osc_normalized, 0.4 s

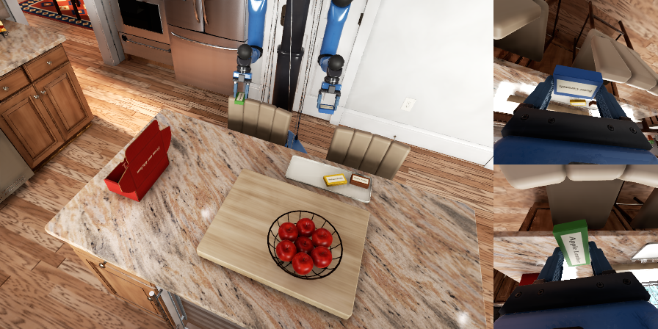R 445 -231 156, 42 0 -91, 1 100 0, 49. L 445 228 156, 42 0 -91, 0 100 0, 79. Base. Camera 1786 -11 1123, -66 -8 -75, -16 99 4

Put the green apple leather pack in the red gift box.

[0.000, 0.000, 0.000, 0.000, 0.000, 0.000, 0.00, 0.000, 0.000, 0.000, 0.000, 0.000, 0.000, -0.64, -0.163, -0.566, 0.092]
